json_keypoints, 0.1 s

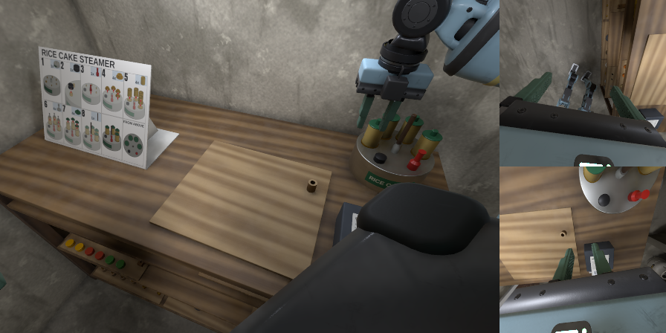R 362 -508 240, 0 0 -100, -77 -64 0, 34. L 376 163 291, 0 0 -100, 28 -96 0, 110. Base. Head -36 45. Camera 170 -48 536, 57 -42 -71, -59 -81 0
{"right": {"points": [361.8, -507.4, 359.6, 382.9, -490.5, 239.6, 341.4, -524.9, 239.6]}, "left": {"points": [376.5, 163.3, 410.9, 394.2, 100.6, 290.9, 358.1, 225.5, 290.8]}, "base": [0.0, 0.0, 0.000], "head": [-0.630, 0.786]}

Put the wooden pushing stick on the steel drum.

{"done": true}
